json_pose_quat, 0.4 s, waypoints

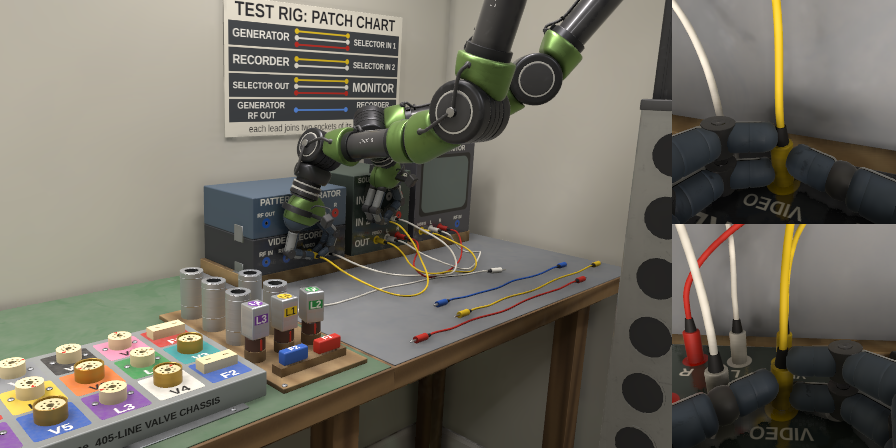R 517 46 101, 5 -2 -100, -11 99 -2, 4, tips 0 -12 126, 12 9 130, -12 9 130. L 520 249 50, 7 -35 -94, 13 93 -33, 4, tips 0 10 126, 12 -12 129, -12 -11 130. Base. Camera -470 1099 413, 72 -66 -21, -67 -74 3
{"right": {"position": [0.517, 0.046, 0.101], "rotation": [0.023, -0.057, 0.998, -0.010], "gripper": 0.004, "thumb": [0.000, -0.012, 0.126], "index": [0.012, 0.009, 0.130], "middle": [-0.012, 0.009, 0.130]}, "left": {"position": [0.520, 0.249, 0.050], "rotation": [0.046, 0.060, 0.982, -0.173], "gripper": 0.004, "thumb": [0.000, 0.010, 0.126], "index": [0.012, -0.012, 0.129], "middle": [-0.012, -0.011, 0.130]}, "base": [0.000, 0.000, 0.000]}

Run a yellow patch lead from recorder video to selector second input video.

{"right": {"position": [0.530, 0.047, 0.101], "rotation": [0.028, -0.057, 0.998, -0.008], "gripper": 0.000, "thumb": [0.000, -0.003, 0.122], "index": [0.012, 0.001, 0.125], "middle": [-0.012, 0.000, 0.125]}, "left": {"position": [0.532, 0.249, 0.051], "rotation": [0.044, 0.059, 0.982, -0.172], "gripper": 0.000, "thumb": [0.000, 0.001, 0.121], "index": [0.012, -0.004, 0.126], "middle": [-0.012, -0.001, 0.125]}}
